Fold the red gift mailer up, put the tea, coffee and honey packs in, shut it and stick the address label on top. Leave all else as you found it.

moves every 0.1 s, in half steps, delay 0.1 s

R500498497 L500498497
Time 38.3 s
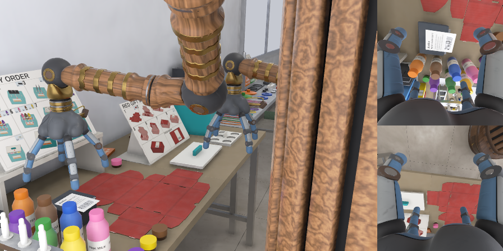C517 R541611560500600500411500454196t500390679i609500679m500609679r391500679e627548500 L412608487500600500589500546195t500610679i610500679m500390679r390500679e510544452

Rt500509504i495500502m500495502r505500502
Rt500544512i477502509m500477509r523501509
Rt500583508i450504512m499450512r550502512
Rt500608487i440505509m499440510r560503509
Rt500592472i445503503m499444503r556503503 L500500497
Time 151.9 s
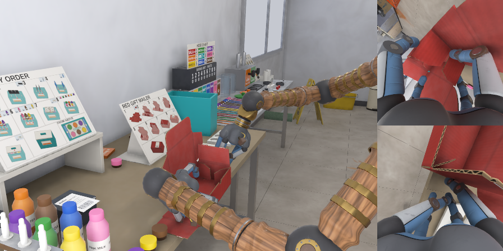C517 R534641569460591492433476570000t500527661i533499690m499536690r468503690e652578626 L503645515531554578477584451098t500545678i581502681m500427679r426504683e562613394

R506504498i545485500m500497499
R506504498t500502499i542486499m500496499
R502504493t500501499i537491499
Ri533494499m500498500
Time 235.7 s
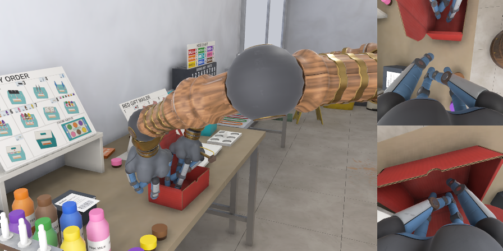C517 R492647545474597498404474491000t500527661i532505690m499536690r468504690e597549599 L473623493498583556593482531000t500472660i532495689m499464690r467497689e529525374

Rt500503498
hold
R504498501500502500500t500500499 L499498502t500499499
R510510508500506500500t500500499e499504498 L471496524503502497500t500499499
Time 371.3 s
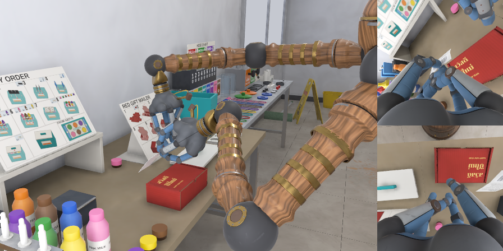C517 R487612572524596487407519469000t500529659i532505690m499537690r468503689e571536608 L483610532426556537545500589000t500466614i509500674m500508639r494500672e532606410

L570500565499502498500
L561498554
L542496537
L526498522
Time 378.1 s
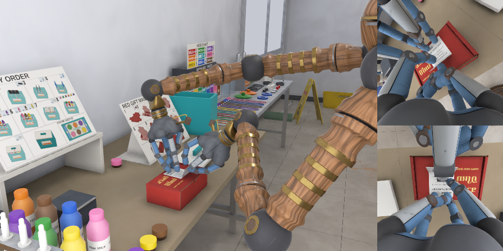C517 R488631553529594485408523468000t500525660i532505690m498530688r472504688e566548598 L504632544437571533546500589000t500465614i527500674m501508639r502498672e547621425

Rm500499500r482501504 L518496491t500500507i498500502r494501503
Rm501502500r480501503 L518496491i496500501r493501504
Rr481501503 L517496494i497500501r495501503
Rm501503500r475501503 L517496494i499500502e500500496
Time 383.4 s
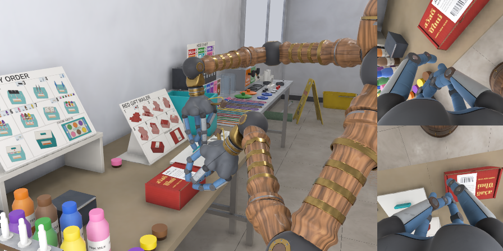C517 R516613572512599493402510482000t500527660i532505690m499536690r468504690e597535634 L504626500445579528555509583000t500465614i525500679m501507639r495500675e549607383

R514482535504504505500m500498500 L476476464493502494500e485474482
R509490522503502503500m500497499 L485486478497500497500t500500507
Rt500501499m500496499 L494494490497500499500
Rt500501499
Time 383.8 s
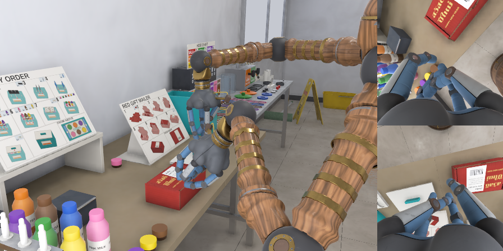C517 R518610579508600496401507485000t500528660i532505690m499536690r468504690e601533637 L499622493449582526557510582000t500465614i525500679m501508639r495500675e547603379

R504500499m500498500
Lt500501505
Rm500497500
Rm500495499
L504498500t500501506
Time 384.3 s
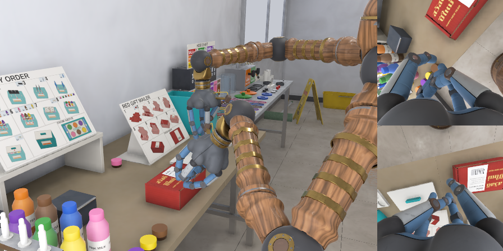C517 R519610579508600496401507485000t500528660i532505690m499537691r468504690e601533637 L499622493449582526557510582000t500465614i525500679m501508639r495500675e547603380

Rm500495499
Rt500501499m500496499 Lt500500507
L502498499
Rm500496499
Rt500500499m500497499
Lt500535551i499500500m499474536r485500502
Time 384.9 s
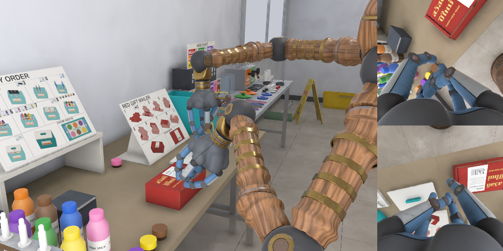C517 R518610579508600496401507485000t500528660i532505690m499536690r468504690e601533637 L499622493449582526557510582000t500465615i525500679m501507640r495500675e547603380

Rm500498499 Lt500563563i504500500m499472535r478500504
Lt500562559i510500500m499461532r475500503
Rt500501499 Lt500555531i515500500m500478508r478500501
Lt500530507i518500500m500475504r480500500
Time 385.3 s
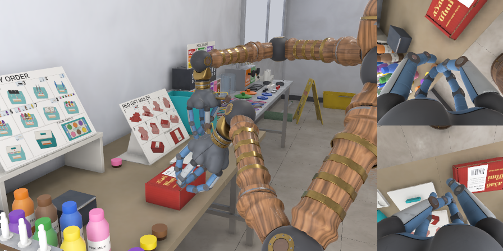C517 R518610579508600496401507485000t500527660i532505690m499535690r468504690e601533637 L499622493449582526557510582028t500522675i530500679m500475677r474500678e547603380

Rt500502499m500494499 Lt500522501i519500500m500480501r478500500
Lt500518500i519500500m500479501r479500501
Rm500498500 Lt500521501i519500500m500479500r479500501
Rt500501500 Lt500518500i519500500m500479500r480500500
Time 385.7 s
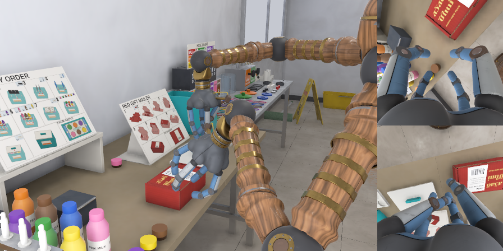C517 R518610579508600496401507485000t500528660i532505690m499534690r468504690e601533637 L499622493449582526557510582083t500552679i552500679m500449679r449500679e547603380

Lt500518499i519500500m500480500r480500500
Rt500501499m500498500 Lt500517499i519500500m500481500r481500500
Lt500518500i518500500m500481500r481500500
Lt500518500i518500500m500481500r482500500
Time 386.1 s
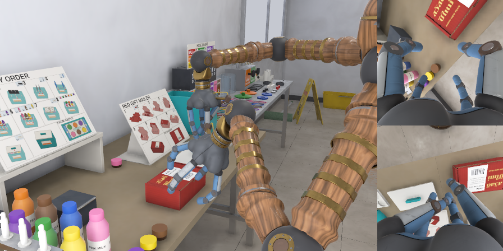C517 R518610579508600496401507485000t500528660i532505690m499537691r468504690e601533637 L499622493449582526557510582131t500576679i575500679m500425679r425500679e547603380

Rt500501498m500496499 Lt500514500i518500500m500482500r482500500
Rt500500499 Lt500516500i517500500m500483500r483500500
Lt500518500i518500500m500483500r483500500
Rt500501499 Li510500500m500485499r485500499
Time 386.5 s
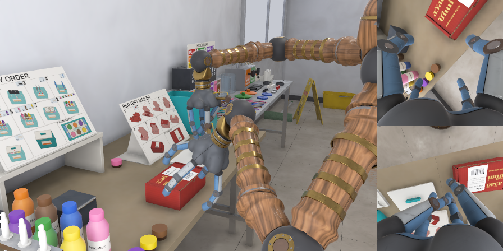C517 R518610579508600496401507485000t500527660i532505690m499536690r468504690e601533637 L499622493449582526557510582175t500597679i597500679m500402680r403500680e547603380

Rt500501499 Lt500507500i509500499
Lt500503500
Lt500504500i504500500m500499500
Lt500502499
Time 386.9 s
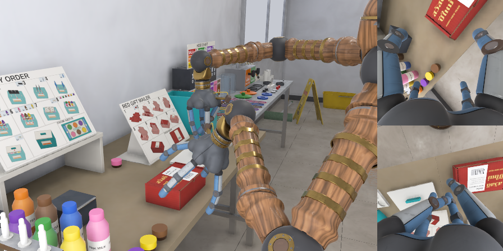C517 R518610579508600496401507485000t500527660i532505690m499535690r468504690e601533637 L499622493449582526557510582195t500609679i609500679m500390679r390500679e547603380

hold
Lt500499500
hold
hold
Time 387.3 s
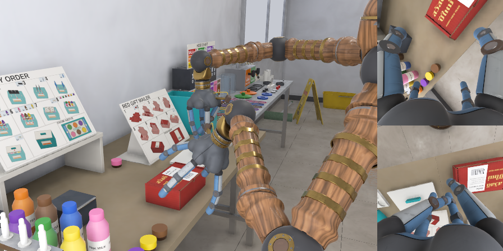C517 R518610579508600496401507485000t500527660i532505690m499535690r468504690e601533637 L499622493449582526557510582195t500610679i610500679m500390679r390500678e547603380

hold
hold
hold
hold
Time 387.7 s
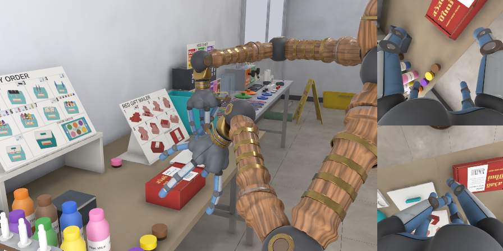C517 R518610579508600496401507485000t500527660i532505690m499535690r468504690e601533637 L499622493449582526557510582195t500610679i610500679m500390679r390500678e547603380

hold
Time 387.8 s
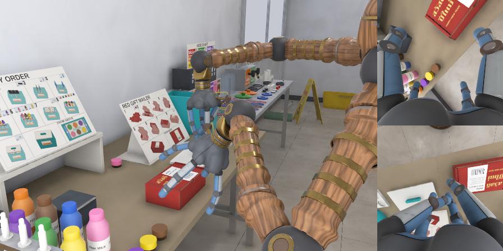C517 R518610579508600496401507485000t500527660i532505690m499535690r468504690e601533637 L499622493449582526557510582195t500610679i610500679m500390679r390500678e547603380

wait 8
Rt500502499
hold
hold
Rt500501499
hold
hold
hold
hold
hold
hold
Rm500498499
done
